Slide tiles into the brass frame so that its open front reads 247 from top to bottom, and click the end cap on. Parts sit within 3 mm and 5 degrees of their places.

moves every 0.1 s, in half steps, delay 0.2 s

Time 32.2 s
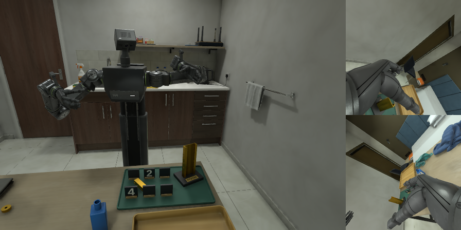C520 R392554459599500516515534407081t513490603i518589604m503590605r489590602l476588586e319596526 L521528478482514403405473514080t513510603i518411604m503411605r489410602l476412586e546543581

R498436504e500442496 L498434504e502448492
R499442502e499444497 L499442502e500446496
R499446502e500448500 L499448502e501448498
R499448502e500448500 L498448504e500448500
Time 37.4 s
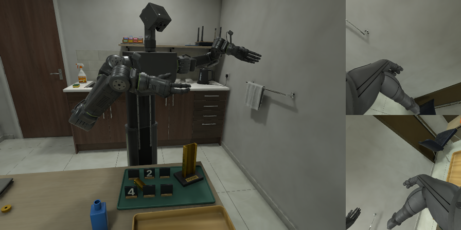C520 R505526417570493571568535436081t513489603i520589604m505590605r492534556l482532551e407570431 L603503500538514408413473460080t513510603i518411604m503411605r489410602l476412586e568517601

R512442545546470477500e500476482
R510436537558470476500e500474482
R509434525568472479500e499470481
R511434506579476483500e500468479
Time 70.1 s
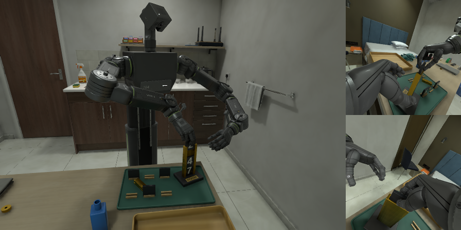C520 R522598434529595509551492415004t512530604i520547606m505546606r492536547l481536543e435533413 L546602444415552505511509599060t513497604i518425606m503425605r490424602l476422591e579562536

hold
Rt500507498i500496499m500496499
R499494502t500499500i500499500m500499500
R499486502i500501500m500501500e501488498
R499478502t500499500i499502500m500502500e499482497
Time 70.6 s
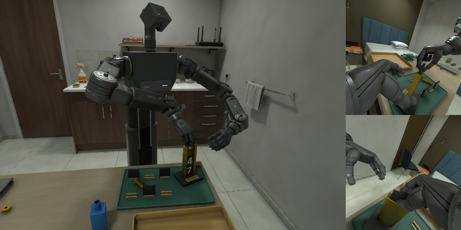C520 R522599434529595508551492415005t512530605i520547606m505546606r492536547l481536543e435533413 L546602444415552505511509599060t513497604i518425606m503425605r490424602l476422591e579562536

R497468501t500499500i500503500m500503500e497474496
R495460502500498500500t500498500i500503500m500503500
R486458497503488504500t500493499i500508499m500509499r500500502l500499503
R472466492504474509500t500488499i500513499m500513499r500499503
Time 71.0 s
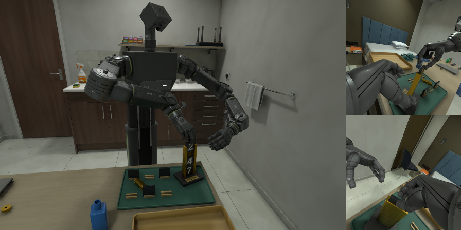C520 R522595434529595508551492415009t512528605i520549606m505549606r492536547l481536543e435531413 L546602444415552505511509599060t513497604i518425606m503425605r490424602l476422591e579562535

R436484480505450521500t500489500i500513500m500513500r500498506
R401506468504426527500i500508500m500508500l501499504e391430501
R373530463501408532500r500500503l501499503e384432509
R363550460498400530500r500500502e395458515
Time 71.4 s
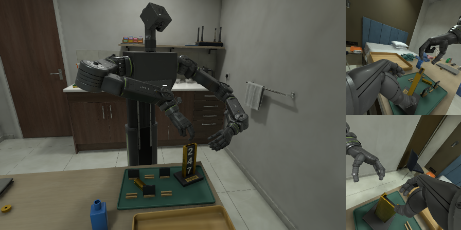C520 R515590432519597515567498426034t512516604i520563605m505563606r492534552l481534546e428524412 L546602444415552505511509599060t513497604i518425606m503425605r490424602l476422591e579562536

R367568461490398524500r500500502l500500501e408500517
R372582464483398516500l500500501e418536518
R379598468478400507500e421562522
R385612473477400497500e425582526
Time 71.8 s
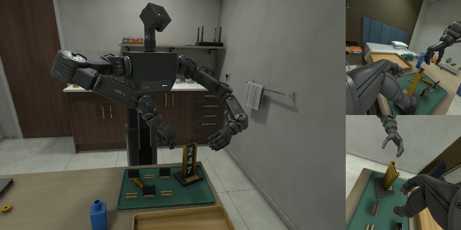C520 R492599425493599515596511475037t512514605i520564605m506565605r492534555l482534549e409517414 L546602444415552505511509599060t513497604i518425606m503425605r490424602l476422591e579562536

R401622477480400487500e436604532
R414626482483404480500l500499501e456604531
R439620488487414477500
R461604493492428477500
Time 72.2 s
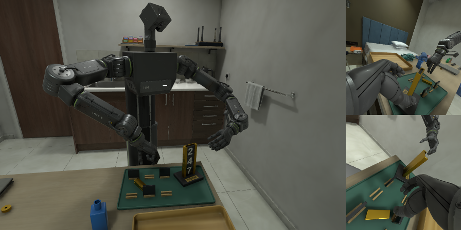C520 R473619419492600497594509532038t512514605i520564605m506565605r492534555l482534549e395529418 L546602444415552505511509599060t513497604i518425606m503425605r490424602l476422591e579562536

R483574498496450482500
R493544501498470487500
R498518504498486495500
hold
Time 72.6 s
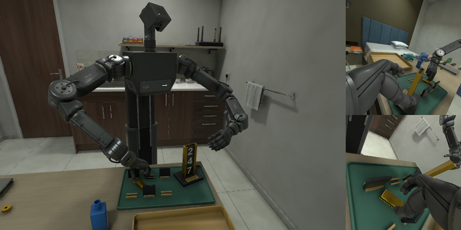C520 R467636417506600493575500566038t512514605i520564605m506565605r492534555l482533550e394544422 L546602444415552505511509599060t513497604i518425606m503425605r490424602l476422591e579562535

hold
hold
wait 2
R499506502
R498512504
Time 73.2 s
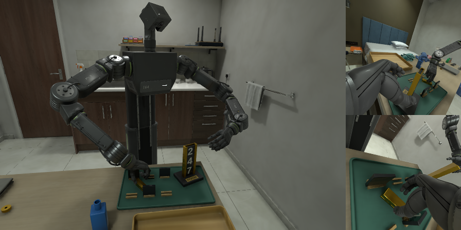C520 R466638417508599493572500569038t512514605i520564605m506565605r492534555l482533550e395547422 L546602444415552505511509599060t513497604i518425606m503425605r490424602l476422591e579562535

R498520504500498500500
R498522504t500503500i500498500m500497500
R499522502t500509500i500492500m500491500
R499518502t500512500i500488500m500488500
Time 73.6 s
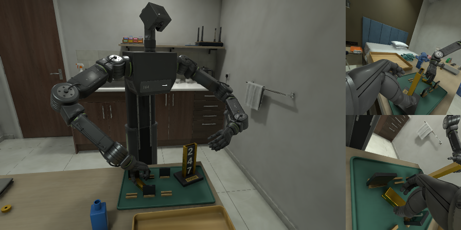C520 R466639418508599493572500569038t512514605i520564605m506565605r492534555l482533550e395548422 L546602444415552505511509599060t513497604i518425606m503425605r490424602l476422591e579562535

Rt501503500i500499500m500499500
Rt501508498i500498499m500497498r500500499l501500499
Rt502515495i499495498m499494497r500500497l501500498
Rt501517495i499492498m499491497
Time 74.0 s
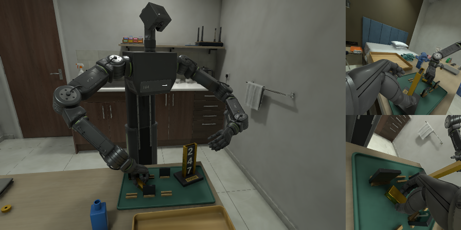C520 R466643417508599493572500570023t512521605i520557606m506557606r492534555l482533550e397550423 L546602444415552505511509599060t513497604i518425606m503425605r490424602l476422591e579562535

Rt501515495i499492498l501500498
Rt501515495i499491498m500491497r500500498l501500498
Rr500500498
R499496502r500500498l500500498
R501480503
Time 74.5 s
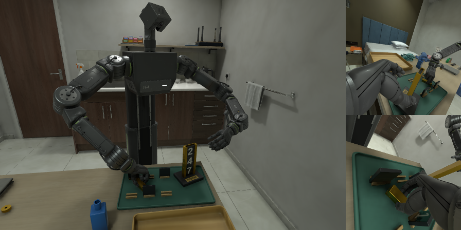C520 R466643417508599493572500570021t513524604i520557605m505557605r492534552l483533547e397550423 L546602444415552505511509599060t513497604i518425606m503425605r490424602l476422591e579562535

R503456504500506500500r500500498l500500498
R515416506499522502500e475444491
R527384509499542502500e465424493
R538374513499558502500t500516495r500501499l500501499e470416493
